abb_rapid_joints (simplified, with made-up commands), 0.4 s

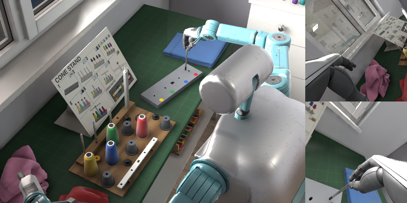R joints 85 74 -77 85 51 -50 50, 610 -547 906, 17 -8 -98, 89 -42 19, 0, tips 15 41 124, 24 54 126, 6 54 125. L joints 24 52 28 105 76 -80 -18, 515 459 996, 34 -14 -93, -88 31 -36, 96, tips 15 12 123, 21 -106 124, 4 -106 125. Torso joints 226. Base. Camera -173 812 2034, 43 -59 -69, -81 -59 0
T_ROB_R: MoveAbsJ [84.5,74.0,-76.9,84.7,51.3,-49.7,49.6], v10, fine, tool0;
T_ROB_R: g_MoveTo 0.0;
T_ROB_R: Set_thumb [15.0,41.5,124.4];
T_ROB_R: Set_index [24.0,53.9,125.7];
T_ROB_R: Set_middle [6.2,53.9,125.3];
T_ROB_L: MoveAbsJ [24.3,52.1,28.3,104.6,75.9,-79.6,-18.3], v10, fine, tool0;
T_ROB_L: g_MoveTo 96.0;
T_ROB_L: Set_thumb [15.2,12.0,123.1];
T_ROB_L: Set_index [21.2,-105.7,124.2];
T_ROB_L: Set_middle [4.1,-106.2,125.3];
Set_torso [226.1];
Set_base [0.0,0.0,0.0];

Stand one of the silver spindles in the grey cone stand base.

T_ROB_R: MoveAbsJ [84.3,73.9,-76.7,83.1,52.0,-48.6,48.2], v20, fine, tool0;
T_ROB_R: g_MoveTo 0.4;
T_ROB_R: Set_thumb [15.1,46.6,122.9];
T_ROB_R: Set_index [23.1,50.8,124.7];
T_ROB_R: Set_middle [6.1,51.4,124.2];
